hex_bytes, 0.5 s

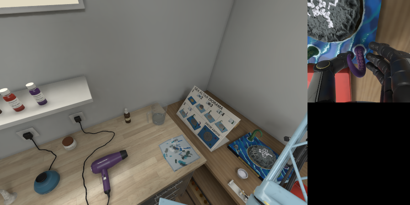R 826 822 376, 2 100 1, 89 -2 45, 30, tips 0 -24 176, 30 33 178, 0 29 177, -30 32 178. Base. Camera 897, 0 66 75, 100 0 0

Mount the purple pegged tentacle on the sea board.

805807615800800800C7F80080F8058007C98018007D68048007CA801800800800
